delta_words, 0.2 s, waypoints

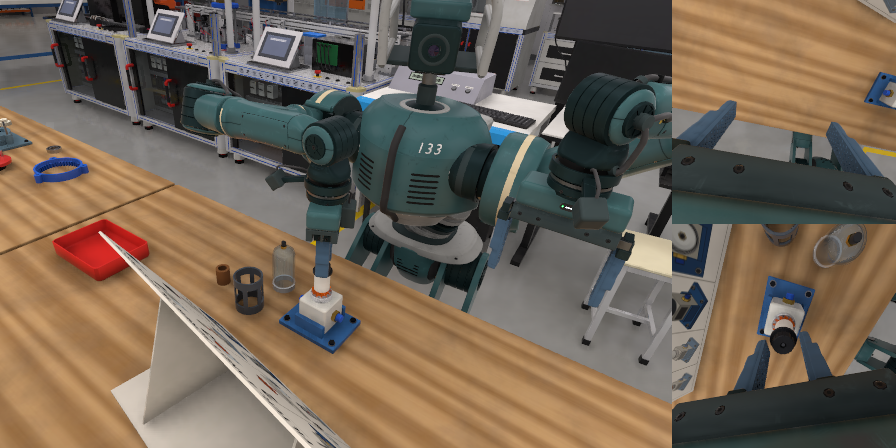R 4 420 570, 0 100 0, 10 0 100, 37. L 278 316 423, 0 100 0, -83 0 56, 110. Base. Camera 560, 3 52 85, 100 -6 0

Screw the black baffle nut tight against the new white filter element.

R ccw 28 L right 0 B500500500
